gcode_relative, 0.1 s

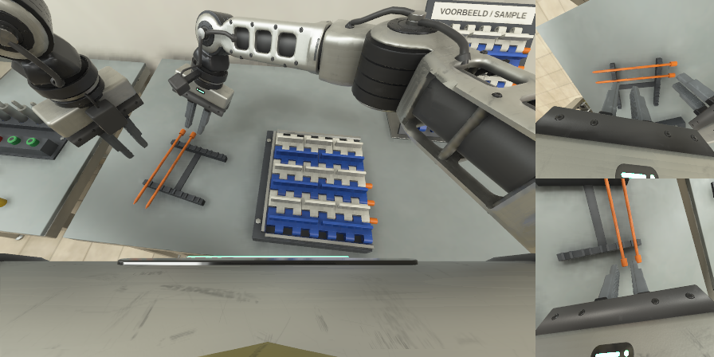R 445 177 48, -21 44 -87, 30 88 37, 21. L 330 251 122, 0 0 -100, 78 -62 0, 21. Base. Head 0 63. Camera 103 0 432, 46 0 -89, 0 -100 0

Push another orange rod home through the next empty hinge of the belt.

T1 G91 G1 X0.6 Y1.4 Z-5.1 A0.0 B-0.4 C-0.4 S20.7
